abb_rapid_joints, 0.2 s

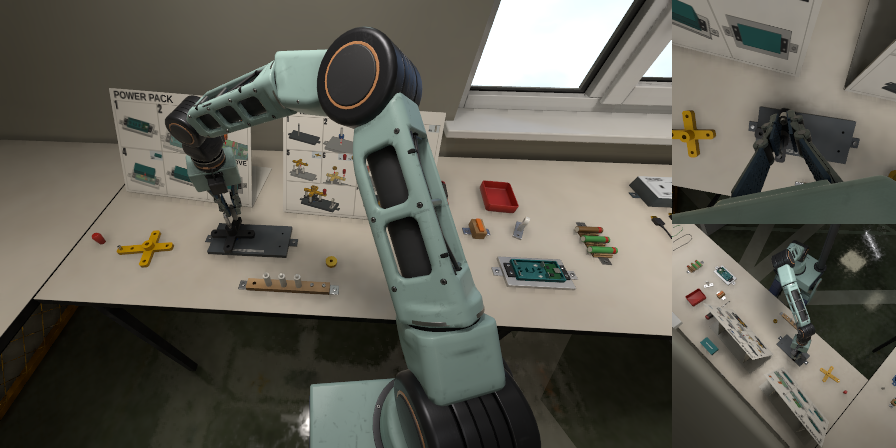R joints -9 49 47 83 -47 57 -129, 532 371 887, 19 6 -98, 28 -96 -1, 13. Torso joints 296. Base. Camera -2 130 1428, 65 -4 -76, -6 -100 0
MoveAbsJ [-9.5,49.3,46.9,82.5,-47.5,56.8,-128.8], vmax, fine, tool0;
g_MoveTo 13.1;
Set_torso [295.7];
Set_base [0.0,0.0,0.0];

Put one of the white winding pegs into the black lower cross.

MoveAbsJ [-9.7,49.8,46.6,82.8,-47.9,56.2,-128.4], vmax, fine, tool0;
g_MoveTo 0.4;
Set_base [-0.1,0.0,0.0];
